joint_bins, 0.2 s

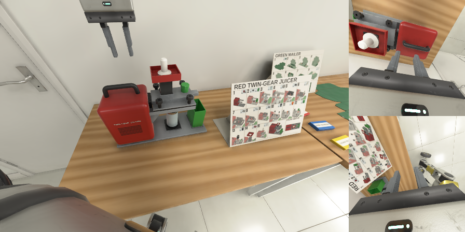R joints 128 64 -102 107 -67 106 110, 380 -300 357, 0 1 -100, -91 -42 0, 38. L joints 137 49 -117 87 -61 102 -116, 441 296 401, 1 0 -100, -50 86 0, 36. Torso joints 438. Base. Head 18 45. Camera 117 25 513, 67 22 -71, 31 -95 0

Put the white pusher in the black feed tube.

done
